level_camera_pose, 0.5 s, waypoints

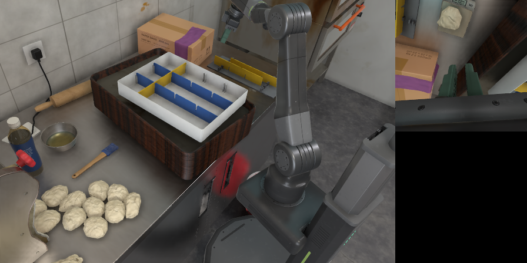R 172 684 1305, -27 96 5, -13 2 -99, 13. Base. Camera 1766, 6 69 72, 100 -8 0
R543671576473596505487502401013 B500500500

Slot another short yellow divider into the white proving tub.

R568678601475595518441500419013
